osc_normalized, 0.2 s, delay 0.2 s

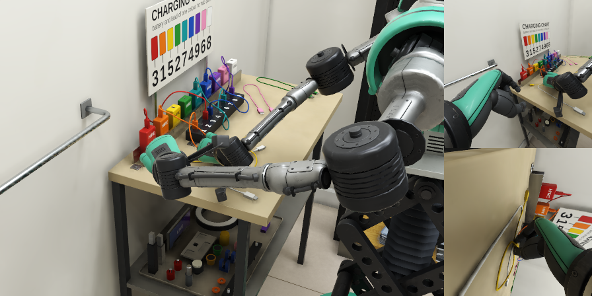R 484 7 14, 0 -82 -57, 100 0 0, 1, tips 8 33 126, 17 54 126, 6 44 64, -10 42 57, -22 41 52. L 454 297 163, 6 -62 -78, -78 45 -42, 15, tips 15 -26 124, 15 -68 125, 6 -43 74, -10 -40 66, -21 -39 59. Base. Camera 15 1126 744, 33 -80 -50, -91 -40 4

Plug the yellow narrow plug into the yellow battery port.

[0.002, -0.001, 0.050, 0.000, 0.000, 0.000, 0.65, 0.002, -0.011, 0.000, -0.003, 0.013, -0.001, 0.000, -0.007, 0.006, 0.000, -0.002, 0.007, -0.002, -0.001, 0.008, 0.000, 0.000, 0.000, 0.000, 0.000, 0.000, 0.69, 0.000, 0.000, 0.000, 0.000, 0.000, 0.000, 0.000, 0.000, 0.000, 0.000, 0.000, 0.000, 0.000, 0.000, 0.000, 0.000, 0.000, 0.000]
